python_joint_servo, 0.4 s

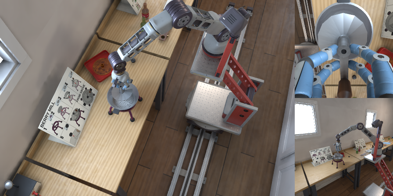R joints -47 43 79 0 58 46, 593 487 287, 1 1 -100, 100 3 1, 18, tips 18 -17 146, 18 17 147, -18 14 146, -18 -14 146. Torso joints 596. Base. Camera 156 1130 1703, 17 -39 -91, -94 -35 -2
arm.servo_j([-0.827, 0.744, 1.380, 0.004, 1.005, 0.795])
arm.gripper.move(0.018)
arm.move_thumb(0.018, -0.017, 0.146)
arm.move_index(0.018, 0.017, 0.147)
arm.move_middle(-0.018, 0.014, 0.146)
arm.move_ring(-0.018, -0.014, 0.146)
torso.move(0.596)
base.move(0.000, 0.000, 0.000)

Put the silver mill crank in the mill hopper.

arm.servo_j([-0.827, 0.755, 1.387, 0.004, 0.988, 0.795])
arm.gripper.move(0.003)
arm.move_thumb(0.018, 0.004, 0.136)
arm.move_index(0.018, -0.012, 0.132)
arm.move_middle(-0.018, -0.014, 0.131)
arm.move_ring(-0.018, 0.014, 0.131)
